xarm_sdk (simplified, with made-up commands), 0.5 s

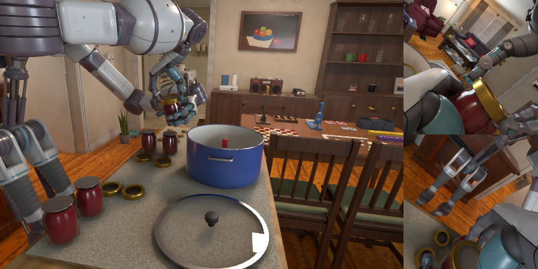R 594 -1 292, 15 26 -95, -98 18 -11, 63, tips 21 15 153, 34 99 155, 9 98 155. L 584 -10 219, -68 -67 -29, -71 70 6, 64, tips 21 -16 153, 34 -103 155, 9 -100 154. Base. Camera 838 -847 442, -13 94 -32, 99 15 4
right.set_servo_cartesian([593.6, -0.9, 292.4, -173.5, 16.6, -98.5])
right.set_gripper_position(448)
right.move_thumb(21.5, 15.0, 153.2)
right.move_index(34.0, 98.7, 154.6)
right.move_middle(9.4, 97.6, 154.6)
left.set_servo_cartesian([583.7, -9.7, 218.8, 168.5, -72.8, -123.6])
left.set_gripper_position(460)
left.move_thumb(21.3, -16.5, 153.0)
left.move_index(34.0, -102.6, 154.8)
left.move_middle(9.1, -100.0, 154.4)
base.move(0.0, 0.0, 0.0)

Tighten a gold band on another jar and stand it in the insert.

right.set_servo_cartesian([593.7, -3.5, 294.0, -164.4, 4.7, -48.1])
right.set_gripper_position(344)
right.move_thumb(22.4, 48.9, 147.2)
right.move_index(31.8, 82.2, 152.4)
right.move_middle(9.2, 81.8, 150.6)
left.set_servo_cartesian([579.8, -13.3, 217.0, 167.9, -73.1, -122.9])
left.set_gripper_position(358)
left.move_thumb(21.3, -22.5, 153.0)
left.move_index(33.8, -93.2, 154.8)
left.move_middle(9.1, -90.4, 154.4)
base.move(-0.1, -0.2, 0.0)
